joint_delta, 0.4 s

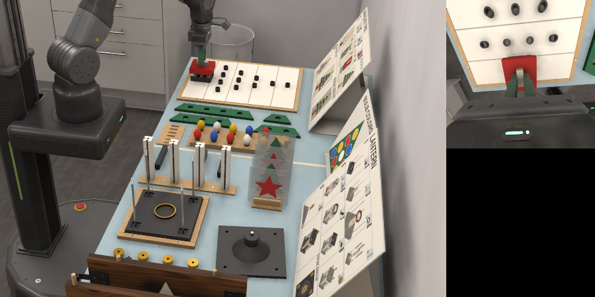R joints -56 39 93 -1 47 56, 379 349 76, 1 0 -100, 0 -100 0, 13. Torso joints 433. Base. Camera 760 -1529 1041, -13 81 -57, 98 17 2

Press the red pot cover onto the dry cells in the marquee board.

R498512509495476511487
